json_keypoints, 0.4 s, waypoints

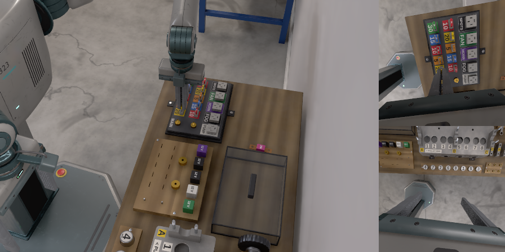R 382 -365 316, 0 0 -100, 0 -100 0, 128. L 478 234 39, 0 0 -100, 99 11 0, 4. Camera 798 -664 1085, -20 60 -77, 95 32 0
{"right": {"points": [382.3, -365.0, 436.1, 382.1, -290.9, 316.2, 382.0, -438.9, 316.0]}, "left": {"points": [478.3, 234.3, 159.0, 489.7, 235.2, 39.0, 466.1, 232.5, 39.1]}}

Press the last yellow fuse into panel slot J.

{"right": {"points": [381.7, -364.8, 436.3, 381.7, -290.7, 316.3, 381.6, -438.7, 316.3]}, "left": {"points": [477.9, 234.4, 151.6, 487.6, 235.3, 31.6, 467.7, 233.0, 31.6]}}
